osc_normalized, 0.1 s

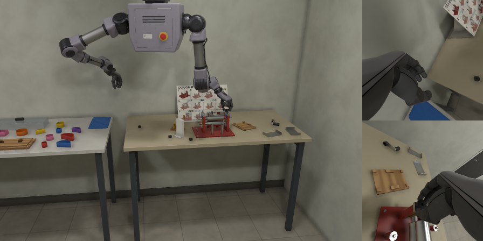R 355 -421 162, 0 -1 -100, -24 -97 0, 17, tips 13 31 124, 22 63 125, 5 63 125, -11 40 63, -27 38 57. L 318 385 311, 1 0 -100, -94 34 -1, 31, tips 15 -24 124, 23 -70 125, 5 -70 125, -13 -70 121, -33 -71 109. Base. Camera -1744 -383 822, 93 13 -34, 14 -99 0

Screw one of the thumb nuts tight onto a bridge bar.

[0.000, 0.000, 0.000, -0.002, -0.001, -0.181, 0.96, 0.000, 0.000, 0.000, 0.000, -0.015, -0.008, 0.000, -0.013, -0.008, 0.000, 0.000, -0.006, 0.000, 0.000, 0.000, 0.000, 0.000, 0.000, 0.000, 0.000, 0.000, 0.35, 0.000, 0.000, 0.000, 0.000, 0.000, 0.000, 0.000, 0.000, 0.000, 0.000, 0.000, 0.000, 0.000, 0.000, 0.000, 0.000, 0.000, 0.000]
